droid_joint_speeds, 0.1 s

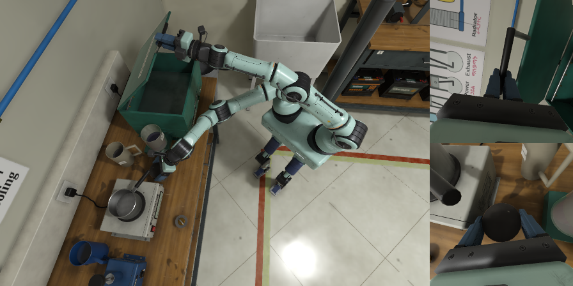R joints 29 89 110 63 28 -85 46, 663 -276 68, 59 -31 -74, -46 -89 0, 75. L joints -71 65 -20 34 71 0 22, 363 -499 470, 52 -85 12, 8 -9 -99, 13. Torso joints 327. Camera 619 170 993, -24 -37 -90, -77 64 -6

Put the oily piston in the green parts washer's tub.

[0.16, -0.21, 0.05, 0.59, 0.02, -0.43, 0.21, 0.31, -0.01, 0.01, -0.05, -0.01, 0.03, 0.01, 0.01, 1.00, 0.000]
